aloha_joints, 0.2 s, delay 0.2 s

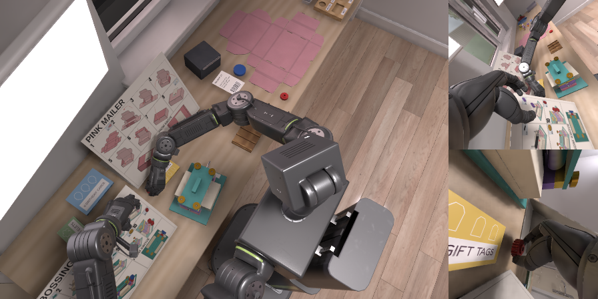R joints 64 18 -85 75 115 -46 -123, 505 103 28, 42 54 -73, -79 61 0, 13, tips 13 22 104, 12 58 105, 5 37 54, -8 33 49, -18 34 44. L joints 135 74 -112 120 125 -68 -23, 401 222 323, 0 0 -100, -38 92 0, 40, tips 12 -13 104, 20 -66 105, 6 -66 105, -8 -34 55, -18 -33 50. Torso joints 680. Base. Camera 123 236 1178, 19 -34 -92, -85 -53 2
[2.350, 1.295, -1.959, 2.094, 2.176, -1.183, -0.406, 0.50, 0.012, -0.013, 0.104, 0.020, -0.066, 0.105, 0.006, -0.066, 0.105, -0.008, -0.034, 0.055, -0.018, -0.033, 0.050, 1.110, 0.307, -1.490, 1.316, 2.007, -0.797, -2.144, 0.16, 0.013, 0.022, 0.104, 0.012, 0.058, 0.105, 0.005, 0.037, 0.054, -0.008, 0.033, 0.049, -0.018, 0.034, 0.044, 0.680, 0.000, 0.000, 0.000]

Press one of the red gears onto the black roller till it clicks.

[2.350, 1.296, -1.959, 2.094, 2.175, -1.182, -0.407, 0.49, 0.013, -0.012, 0.104, 0.020, -0.066, 0.105, 0.006, -0.066, 0.105, -0.008, -0.034, 0.055, -0.018, -0.033, 0.050, 1.243, 0.458, -1.621, 1.564, 1.933, -0.618, -1.627, 0.01, 0.018, 0.060, 0.085, 0.020, 0.020, 0.084, 0.005, 0.038, 0.053, -0.008, 0.034, 0.048, -0.018, 0.035, 0.043, 0.680, 0.000, 0.000, 0.000]
